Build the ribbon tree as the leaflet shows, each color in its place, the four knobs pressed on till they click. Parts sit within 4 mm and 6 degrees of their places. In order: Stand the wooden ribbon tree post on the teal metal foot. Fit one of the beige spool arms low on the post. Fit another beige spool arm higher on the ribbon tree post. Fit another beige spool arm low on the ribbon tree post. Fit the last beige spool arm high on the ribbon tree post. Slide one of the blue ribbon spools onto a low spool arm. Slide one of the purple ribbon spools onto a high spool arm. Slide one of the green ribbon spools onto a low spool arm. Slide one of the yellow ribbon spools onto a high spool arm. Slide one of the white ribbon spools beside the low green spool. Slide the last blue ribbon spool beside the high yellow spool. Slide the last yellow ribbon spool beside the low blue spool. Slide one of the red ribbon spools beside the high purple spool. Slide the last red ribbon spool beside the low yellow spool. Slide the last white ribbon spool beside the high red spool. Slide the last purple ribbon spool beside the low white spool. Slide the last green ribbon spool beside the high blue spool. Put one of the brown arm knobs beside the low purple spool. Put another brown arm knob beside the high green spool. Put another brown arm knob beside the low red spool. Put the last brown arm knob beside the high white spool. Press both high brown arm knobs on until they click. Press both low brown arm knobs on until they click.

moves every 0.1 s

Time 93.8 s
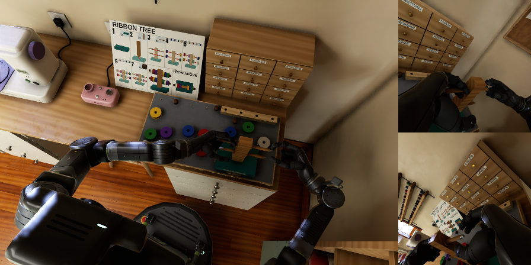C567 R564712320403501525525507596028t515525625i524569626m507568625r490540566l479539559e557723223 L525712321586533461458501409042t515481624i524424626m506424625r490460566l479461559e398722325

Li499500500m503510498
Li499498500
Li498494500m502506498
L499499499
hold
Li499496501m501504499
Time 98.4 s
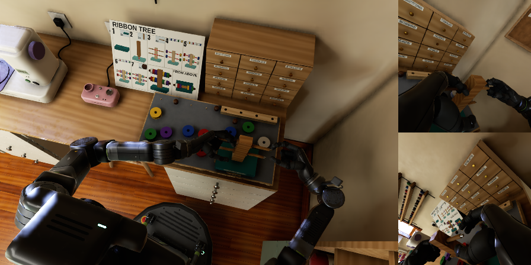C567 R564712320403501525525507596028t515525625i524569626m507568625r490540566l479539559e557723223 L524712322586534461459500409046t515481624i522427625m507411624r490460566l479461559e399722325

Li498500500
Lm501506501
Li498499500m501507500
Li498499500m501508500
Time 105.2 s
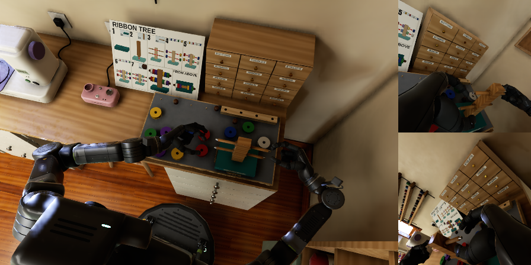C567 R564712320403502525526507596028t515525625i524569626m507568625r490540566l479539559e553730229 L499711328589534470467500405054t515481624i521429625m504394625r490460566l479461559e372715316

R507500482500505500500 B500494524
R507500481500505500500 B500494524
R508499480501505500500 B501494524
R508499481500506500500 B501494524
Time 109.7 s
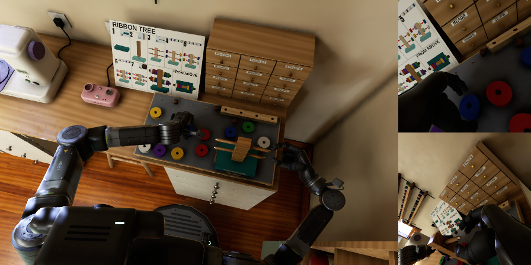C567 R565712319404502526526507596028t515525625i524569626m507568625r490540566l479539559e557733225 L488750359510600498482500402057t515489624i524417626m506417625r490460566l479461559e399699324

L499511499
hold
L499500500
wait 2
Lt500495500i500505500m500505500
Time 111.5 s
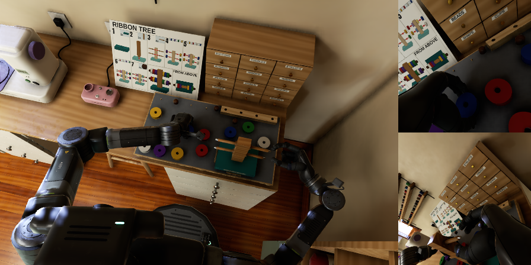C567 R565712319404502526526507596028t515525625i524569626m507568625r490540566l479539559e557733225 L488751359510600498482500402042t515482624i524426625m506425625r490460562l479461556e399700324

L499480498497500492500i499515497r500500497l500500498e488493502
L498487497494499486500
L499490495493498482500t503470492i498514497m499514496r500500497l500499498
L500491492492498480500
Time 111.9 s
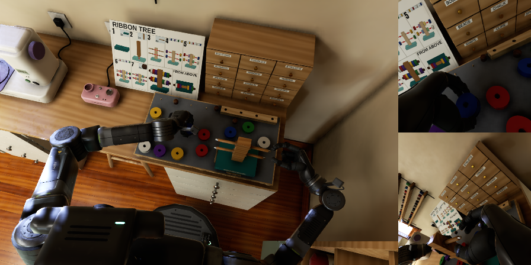C567 R565712319404502526526507596028t515525625i524569626m507568625r490540566l479539559e557733225 L488745358525597492483497402042t515483624i525426625m506425625r491460559l479460554e393699323

L501491490492498480500
L501492489492498480500r499499499l500499498
L501493488493498479500
L501494488493498479500
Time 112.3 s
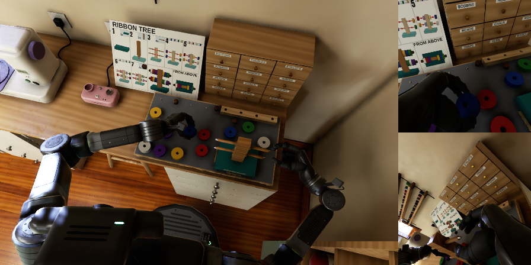C567 R565712319403502526526507596028t515525625i524569626m507568625r490540566l479539559e557733225 L490741353550585484484491402042t515482624i524426625m506425625r490459557l478459551e385704318

L502495488493497479500r500499499l500499499e481512483
L503495488493497479500
L504495487493498479500
L504495487493498479500r500498499
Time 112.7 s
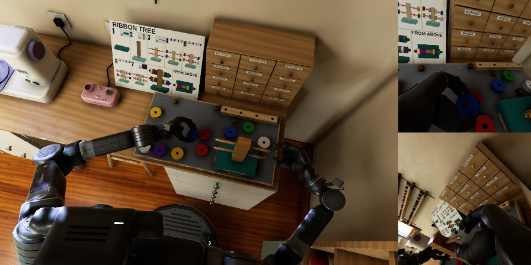C567 R565712319404502526526507596028t515525625i524569626m507568625r490540566l479539559e557733225 L492739348571567479484486402042t515482624i524426625m506425625r490458556l478458551e378709311

L504496487493498479500
L505496487494497479500
L507496487494498479500
L508497487494498479500
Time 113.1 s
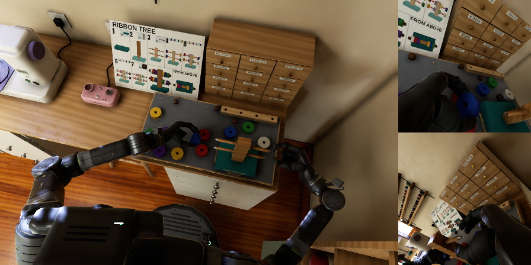C567 R565712319403502526526507596028t515525625i524569626m507568625r490540566l479539559e557733225 L495737343587543477483483403042t515482624i524426625m506425625r490457556l478458550e375716302

L509497487494498479500
L510497487494497479500
L511497488495497479500
L513497489495498479500
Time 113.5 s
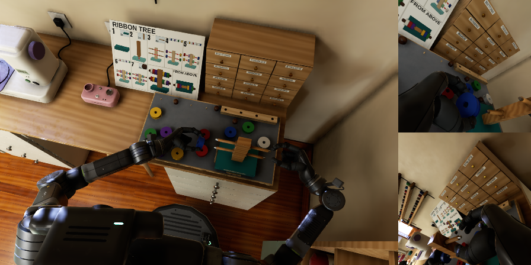C567 R565712319403502526526507596028t515525625i524569626m507568625r490540566l479539559e557733225 L500734338596516477480480404042t515482624i524426625m506425625r490457556l478458550e378725293

L514498490495498480500
L515499491496499483500
L514500493497499487500
L510500496498499492500
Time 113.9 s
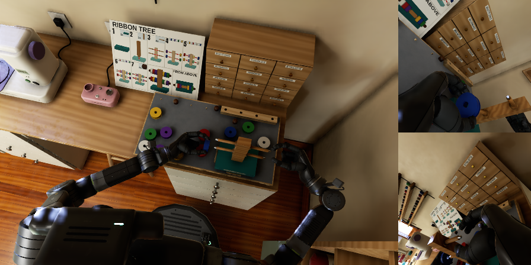C567 R565712319404502526526507596028t515525625i524569626m507568625r490540566l479539559e557733225 L505733335597492478477480405042t515482624i524426625m506425625r490457556l478458550e384731287

hold
L500499500
L499499501500500499500
hold
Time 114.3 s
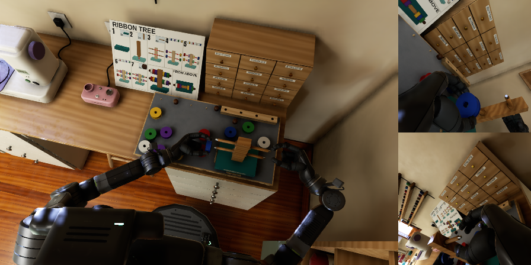C567 R565712319404502526526507596028t515525625i524569626m507568625r490540566l479539559e557733225 L507733334597489479477480405042t515482624i524426625m506425625r490457556l478458550e385732286

hold
hold
L501499500
L504499500
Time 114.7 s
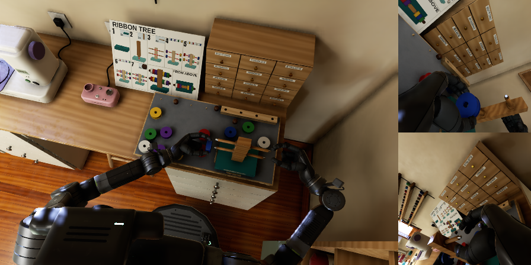C567 R565712319404502526526507596028t515525625i524569626m507568625r490540566l479539559e557733225 L507733334597488479477480405042t515482624i524426625m506425625r490457556l478458550e386732286

L505500500
L506500500
L505499500
L505499499
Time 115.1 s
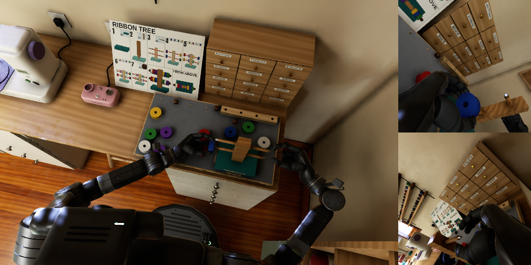C567 R565712319404502526526507596028t515525625i524569626m507568625r490540566l479539559e557733225 L510733334597488479477480405042t515482624i524426625m506425625r490457556l478458550e388733286

L504499499
L504500499
L503499500
hold
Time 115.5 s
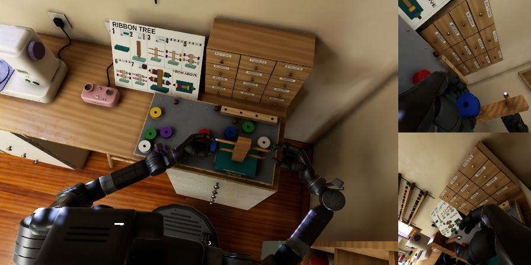C567 R565712319404502526526507596028t515525625i524569626m507568625r490540566l479539559e557733225 L511733334597488479477480405042t515482624i524426625m506425625r490457556l478458550e390733285

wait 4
L499500501
hold
hold
hold
L507499499
L515498497
L521498495
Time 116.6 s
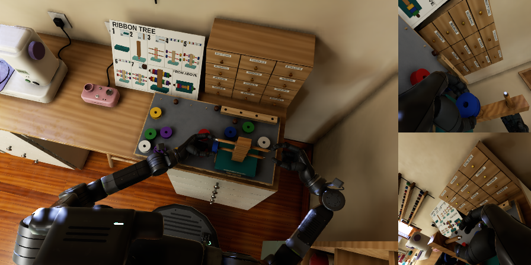C567 R565712319404502526526507596028t515525625i524569626m507568625r490540566l479539559e557733225 L514733333597488479477480405042t515482624i524426625m506425625r490457556l478458550e393734285

L521499495500500501500
L521499495
L520499495500500501500
L518499496t502471493
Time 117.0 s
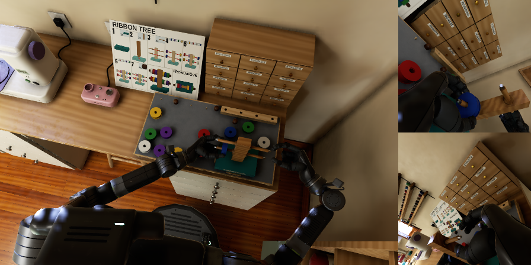C567 R565712319404502526526507596028t515525625i524569626m507568625r490540566l479539559e557733225 L522733331597489479477480405042t515482624i524426625m506425625r490457556l478458550e401736283

L516499497
hold
L504499499
hold
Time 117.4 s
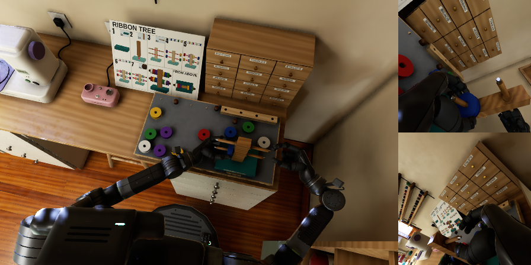C567 R565712319404502526526507596028t515525625i524569626m507568625r490540566l479539559e557733225 L527733330597489479477480405042t515482624i524426625m506425625r490457556l478458550e405737282

hold
L499499501
hold
Lt501485497i499508498m500507498
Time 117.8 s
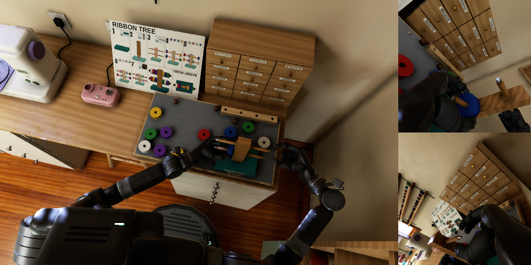C567 R565712319403502526526507596028t515525625i524569626m507568625r490540566l479539559e557733225 L527733330597489479477480405042t515482624i524426625m506425625r490457556l478458550e405737282

Lt500499500i500500501m500501500
Lt500501500i500499500m500499500
Lt500501500i500498500m500498500
Lt500501500i500498500m500498500
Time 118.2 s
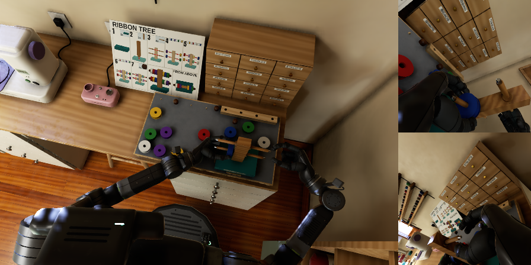C567 R565712319404502526526507596028t515525625i524569626m507568625r490540566l479539559e557733225 L527732330597489479477480405046t514485624i524424626m506424625r490457556l478458550e405737282

Lt500502500i500497500m500497500
Lt500507500i500493500m500493500r500502504l500502503
Lt501506500m500494500l500501503
Lt501503500r500502507l501502506
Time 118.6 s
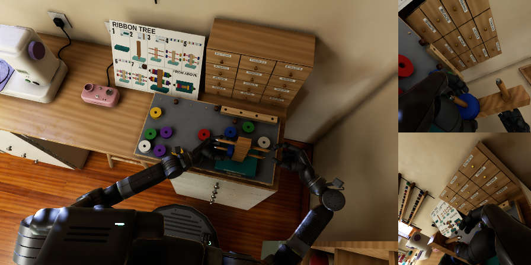C567 R565712319404502526526507596028t515525625i524569626m507568625r490540566l479539559e557733225 L527732330597489479477480405057t514490624i524418626m506418625r490458559l478459553e405737282

Lr500500504l501501503
L492499502t500499500r500500504l500500502
L479499505l500500502
L466500508m501500500r500500502
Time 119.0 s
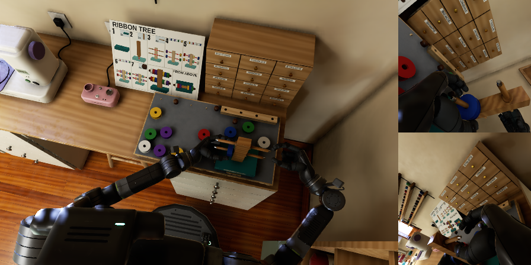C567 R565712319404502526526507596028t515525625i524569626m507568625r490540566l479539559e557733225 L524732331597490479477480405058t515490624i524417626m506417625r490459564l478460556e402737282

L458500510r500500502
L459499510501501502500l500500502
L466498508503501506500r500501501
L474497505504502511500r500501501
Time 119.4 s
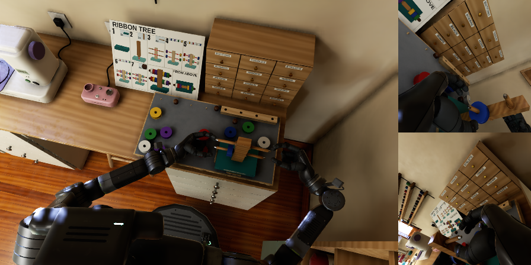C567 R565712319403502526526507596028t515525625i524569626m507568625r490540566l479539559e557733225 L509733334597493478477480405058t515490624i524417626m507417625r490459565l478460559e388732286

L479495503506502516500l501501501e475483515
L480494502508503519500e475480519
L479494501508503520500e477479518
L477495500508503520500e478479517
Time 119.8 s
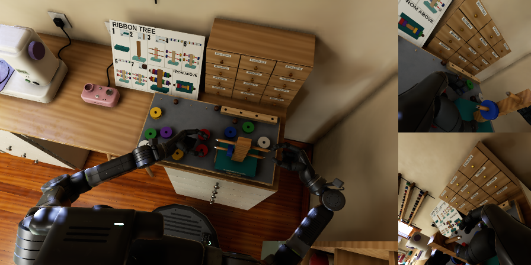C567 R565712319404502526526507596028t515525625i524569626m507568625r490540566l479539559e557733225 L501732335595518476479484404058t515490624i524417626m507417625r490460566l479461560e379726292

L476494500508502520500e479478517
L476495500508502521500
L475495500508502521500
L475496500507502521500
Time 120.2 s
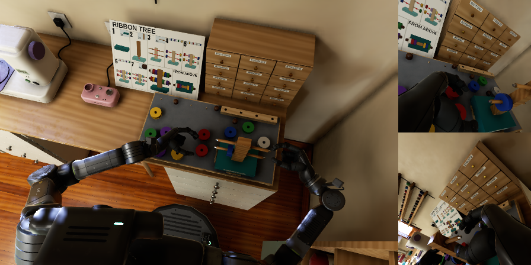C567 R565712319404502526526507596028t515525625i524569626m507568625r490540566l479539559e557733225 L492731335586545477480489403058t515490624i524417626m507417625r490460566l479461560e371717298

L474497500507501520500
L474497500508501520500
L474499500508501521500
L474500501507501521500
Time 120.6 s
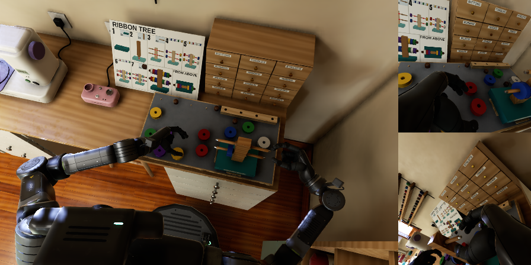C567 R565712319404502526526507596028t515525625i524569626m507568625r490540566l479539559e557733225 L481731335570569482482494402058t515490624i524417626m507417625r490460566l479461560e367710303

L474501501506501521500
L474503501506500521500e497483512
L475504501507500521500
L475507501506500522500
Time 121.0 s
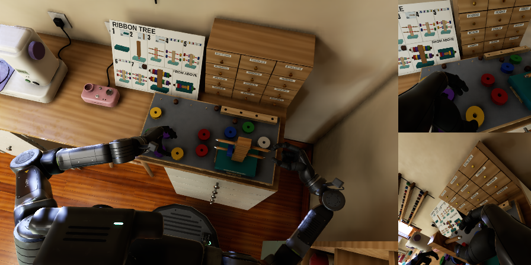C567 R565712319404502526526507596028t515525625i524569626m507568625r490540566l479539559e557733225 L471733336548587489483497402058t515490624i524417626m507417625r490460566l479461560e365704307

L476510502506499522500
L478513502505499521500
L481516502504499520500
L485518502503499517500
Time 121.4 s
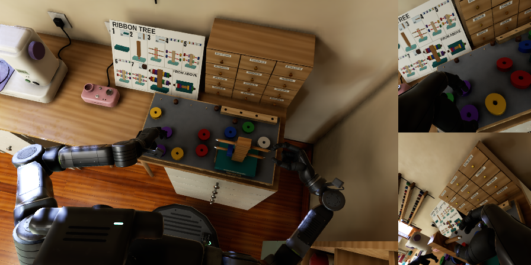C567 R565712319404502526526507596028t515525625i524569626m507568625r490540566l479539559e557733225 L461738337523597496484500401058t515490624i524417626m507417625r490460566l479461560e368702310

L491518501502499513500
L496515500501499508500
L499508500501500504500
L499502500
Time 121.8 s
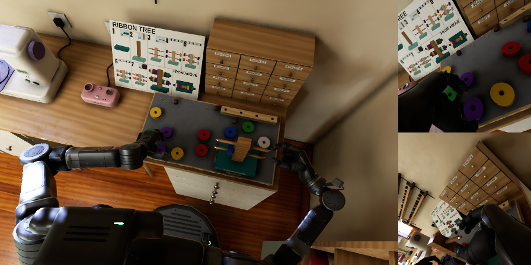C567 R565712319404502526526507596028t515525625i524569626m507568625r490540566l479539559e557733225 L459744337510599498485500401058t515490624i524417626m507417625r490460566l479461560e371704311

hold
hold
L500508501e500500500
L500517501
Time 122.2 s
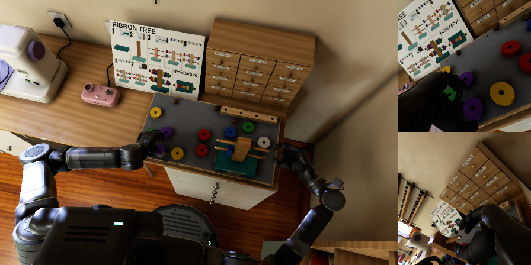C567 R565712319404502526526507596028t515525625i524569626m507568625r490540566l479539559e557733225 L459746337510600499485500401058t515490624i524417626m507417625r490460566l479461560e371704311

L499522500
L499518499
L499511500
hold
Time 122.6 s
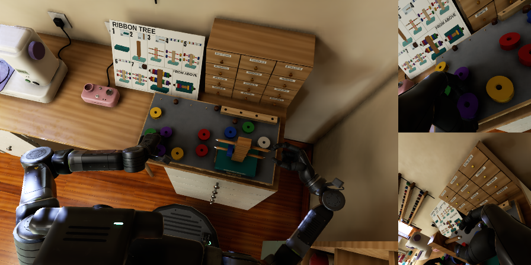C567 R565712319404502526526507596028t515525625i524569626m507568625r490540566l479539559e557733225 L459752337510600499485500401058t515490624i524417626m507417625r490460566l479461560e370706309

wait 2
Lt500497500i500502500m500503500
Lt500495500i500505500m500505500
Lm500505500
Lt500496500i500505500m500505500
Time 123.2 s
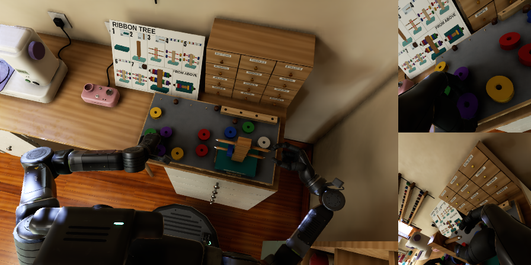C567 R565712319404502526526507596028t515525625i524569626m507568625r490540566l479539559e557733225 L459752337510600499485500401050t515486624i524421626m507421625r490460566l479461560e370706309

Lt500496500i500505500m500505500
Lt500496500i500506500m500505500
Lt500501500i500506500m500502500
Lt500490499i499505499m499504499r500500499l500500499
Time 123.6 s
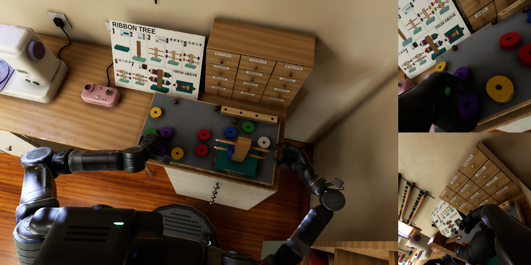C567 R565712319404502526526507596028t515525625i524569626m507568625r490540566l479539559e557733225 L459752337510600499485500401045t515485625i524425626m507425626r490460566l479461560e370706309

Lt501478496i499509498m499509497r500500497l500500497
Lt503468492i498512497m499513496l501500497
L500498500t503471493i498513497r500500497
L500489500t503470492i498516496m500515495r500500497l501499497
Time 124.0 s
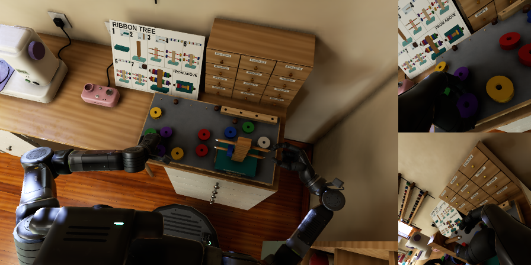C567 R565712319404502526526507596028t515525625i524569626m507568625r490540566l479539559e557733225 L459752337510600499485500401042t515482624i524425626m505426625r490460563l479461557e370706309

L500478500500500499500r500500497
L500471500499500494500r500500497
L501469500498501489500r500500497l500500498
L504469499497501484500e481487496
